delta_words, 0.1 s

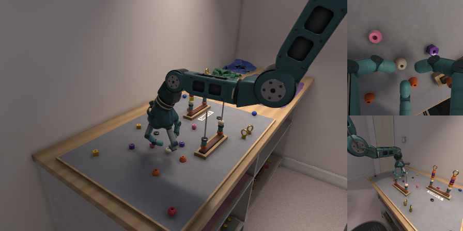R -7 466 716, 18 98 8, 98 -17 -12, 35, tips 0 -26 137, 22 13 136, -22 13 137. Base. Camera 510, 1 44 90, 100 -2 0

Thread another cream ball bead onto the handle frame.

R down 20 tipaway 0 close 1t500500500i500500500m500500500 B500500500
